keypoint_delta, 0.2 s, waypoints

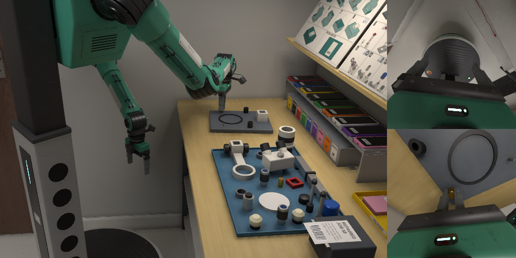R 137 649 1595, -1 100 0, -35 -1 -94, 15. L -221 842 1400, 0 100 0, 68 0 -73, 110. Base. Camera 1494, 1 43 90, 100 -2 0

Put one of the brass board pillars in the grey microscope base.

R500505500496500485506500513 L500500500500500500500500500 B500500500
